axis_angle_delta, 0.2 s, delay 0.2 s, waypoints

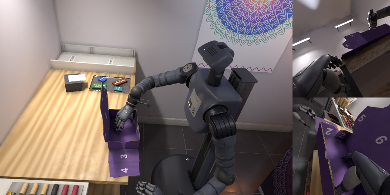R 484 -52 865, 2 1 -100, 70 71 2, 96, tips 16 -11 122, 22 106 124, 4 109 125, -13 107 122, -28 103 103. L 430 305 782, 83 -48 -29, -25 16 -96, 70, tips 15 -5 125, 21 -89 126, 4 -89 125, -12 -90 121, -28 -91 108. Base. Camera 587 858 1834, -18 -76 -62, -98 15 9

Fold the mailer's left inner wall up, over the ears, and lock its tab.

right position: 0.0 -0.1 -1.1; rotation: -0.43 0.87 -0.24 1.7; thumb: 0.2 0.4 0.1; index: -0.1 0.0 0.0; middle: -0.1 0.2 0.1; ring: 0.0 0.0 0.0; little: 0.0 0.1 -0.1
left position: 1.5 -3.3 0.0; rotation: 0.11 0.99 -0.08 0.3; gripper: 6.9; thumb: 0.0 0.0 0.0; index: 0.1 0.0 0.0; middle: 0.0 -0.2 0.0; ring: 0.0 -0.1 0.0; little: 0.0 0.0 0.0
